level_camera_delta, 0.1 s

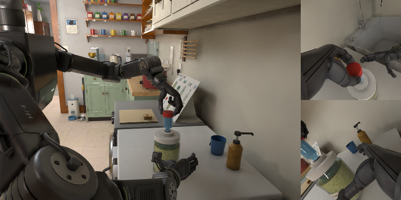R 85 367 605, -22 17 96, 97 0 23, 81, tips 13 -31 89, 18 110 89, 4 110 91, -11 111 87, -26 104 71. L 72 232 686, -10 93 -35, -96 1 30, 33, tips 13 -15 104, 20 -61 105, 6 -62 105, -9 -36 47, -18 -35 43. Base. Camera 1324, 1 26 96, 100 -2 0

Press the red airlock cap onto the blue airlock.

R500500500500500500499t500500500i500501499m500500500r500500500l500501498 L500509500500500500485t501479495i499511497m499510497r500501499l500500500 B500500500
